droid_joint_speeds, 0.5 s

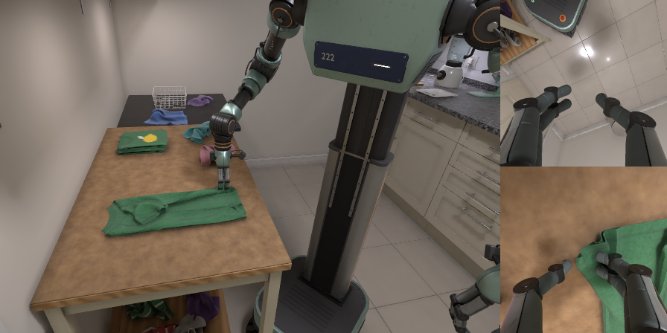R joints -40 35 110 29 -66 -37, 205 -371 20, 2 2 -100, 65 76 3, 33, tips 0 -26 146, 12 24 147, -12 24 147. L joints -12 46 110 45 -92 -52, 365 412 153, 0 0 -100, -41 91 0, 35, tips 0 27 145, 12 -26 147, -12 -26 146. Torso joints 852. Base. Camera 868 273 632, -68 -53 -50, -64 77 5

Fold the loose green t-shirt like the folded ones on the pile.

[0.01, -0.02, -0.02, -0.01, 0.01, -0.02, 0.74, 0.000, 0.000, 0.000, 0.000, -0.001, 0.000, 0.000, 0.000, 0.000, 0.00, 0.00, 0.00, 0.00, 0.00, 0.00, 0.72, 0.000, 0.000, 0.000, 0.000, 0.000, 0.000, 0.000, 0.000, 0.000, 0.000, 0.000, 0.000, 0.000]
